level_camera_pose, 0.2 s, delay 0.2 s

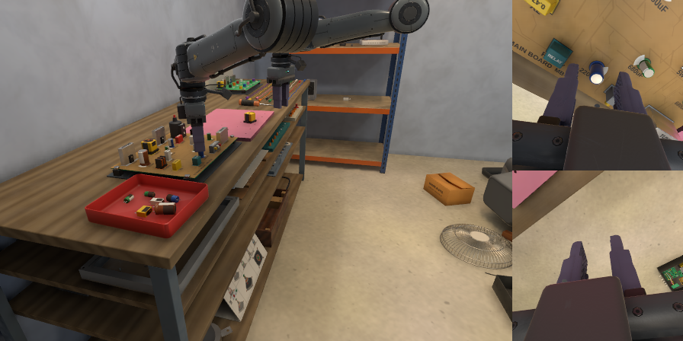R 79 255 1078, 0 100 -1, 63 0 77, 28. L -166 304 828, 0 100 0, -18 0 98, 41. Base. Camera 1127, -1 43 90, 100 3 0
R520564520500600499563500577028 L459576457500600500482500598041 B500500500

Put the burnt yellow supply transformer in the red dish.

L438570464500600500507500600054
